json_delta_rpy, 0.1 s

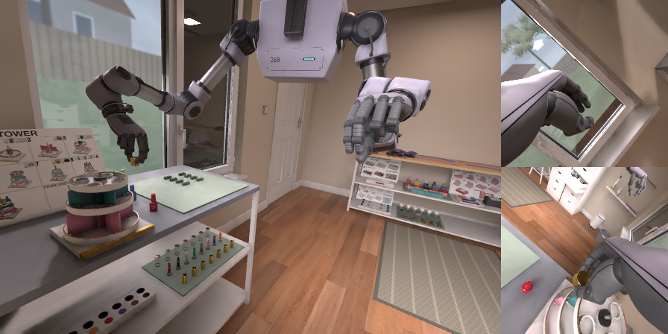R 442 -366 212, 0 0 -100, -2 100 0, 23, tips 15 28 124, 22 67 125, 5 65 125, -12 43 56, -28 40 51. L 504 258 335, 56 -9 -82, -73 42 -54, 15, tips 15 -32 124, 22 -62 125, 5 -62 125, -11 -40 66, -27 -38 60. Base. Camera 935 255 390, -88 -40 -24, -43 90 8

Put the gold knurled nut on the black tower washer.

{"right": {"position": {"x": 20.4, "y": -5.1, "z": 2.6}, "grip": 0.08}}
